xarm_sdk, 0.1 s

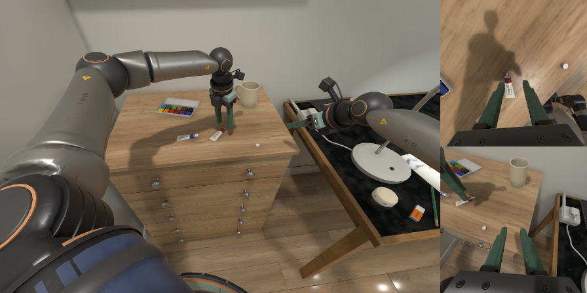R 619 144 107, 35 62 -70, 86 -50 -1, 28. L 537 366 58, 11 0 -99, -4 -100 0, 38. Camera 104 50 481, 55 43 -71, 61 -79 0
right.set_servo_cartesian([619.4, 144.2, 107.1, -179.3, -45.3, 59.3])
right.set_gripper_position(295)
left.set_servo_cartesian([536.7, 365.8, 58.2, -179.9, -6.0, -2.4])
left.set_gripper_position(405)

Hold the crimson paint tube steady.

right.set_servo_cartesian([619.6, 144.2, 106.9, -179.3, -45.3, 59.3])
left.set_servo_cartesian([534.7, 381.6, 57.5, -179.8, -6.6, -2.5])
